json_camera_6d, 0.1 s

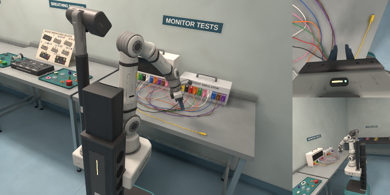R 221 56 1294, 35 84 43, -5 47 -88, 25. Base. Camera 1557, 7 -88 -47
{"arm": {"position": [0.221, 0.056, 1.294], "rotation": [0.937, -0.285, -0.202, -0.048, 0.469, -0.882], "gripper": 0.025}, "base": [0.000, 0.000, 0.000]}

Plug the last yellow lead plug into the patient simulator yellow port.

{"arm": {"position": [0.253, 0.084, 1.258], "rotation": [0.924, -0.245, -0.295, -0.160, 0.454, -0.876], "gripper": 0.025}, "base": [0.000, 0.000, 0.000]}
